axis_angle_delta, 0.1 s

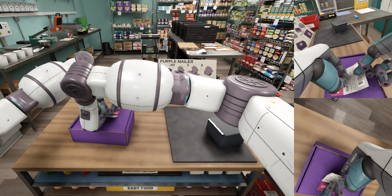R 714 189 119, 82 -7 -58, -53 32 -79, 0, tips 22 44 153, 25 63 155, 9 55 83. L 775 178 104, -38 2 -93, -7 100 5, 0, tips 21 -49 152, 31 -64 154, 6 -60 152. Base. Head 0 31. Camera 227 0 512, 85 0 -52, 0 -100 0

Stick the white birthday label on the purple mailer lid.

right position: 0.0 0.0 0.3; gripper: 0.2; thumb: 0.0 -0.8 0.0; index: -0.1 0.6 -0.1; middle: 0.0 0.0 0.2
left position: 0.0 0.1 -0.3; rotation: -0.20 0.69 0.70 0.1; thumb: 0.0 -0.1 -0.1; index: 0.0 0.0 0.0; middle: -0.1 -0.4 0.2
base: 0.0 0.0 0.0
